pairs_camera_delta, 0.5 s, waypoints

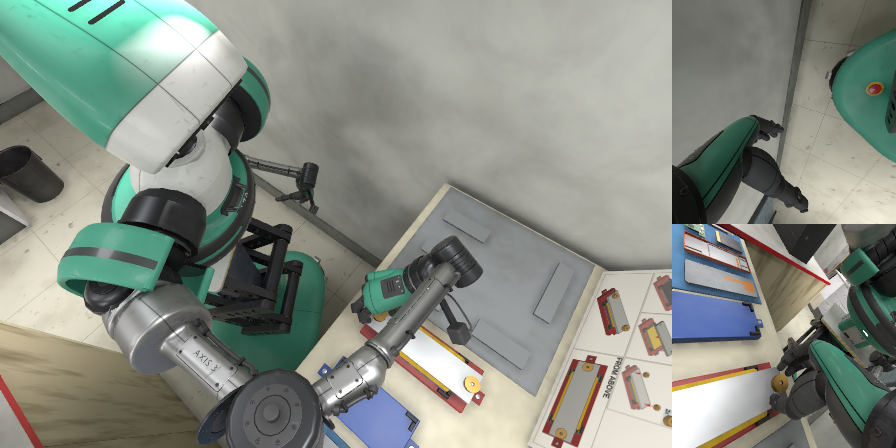R 89 181 654, 3 50 86, -99 12 -3, 36, tips 15 21 124, 24 72 125, 6 72 125, -10 40 66, -21 39 59. L -167 -90 1186, -77 25 59, -60 3 -80, 96, tips 15 12 123, 21 -106 124, 4 -106 125, -13 -107 122, -28 -104 102. Base. Camera 1574, -4 -51 -86

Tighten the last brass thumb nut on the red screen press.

R: position x=+0 y=+1 z=+0 rotation rx=-0.1 ry=+2.1 rz=+3.5 grip=-12 thumb thumb_x=+0 thumb_y=+6 thumb_z=+0 index index_x=+0 index_y=-7 index_z=+0 middle middle_x=+0 middle_y=-7 middle_z=+0 ring ring_x=+0 ring_y=+0 ring_z=+0 little little_x=+0 little_y=+0 little_z=+0 | L: position x=+0 y=+0 z=+0 | base forward=+0 left=+0 turn_left=+0.0
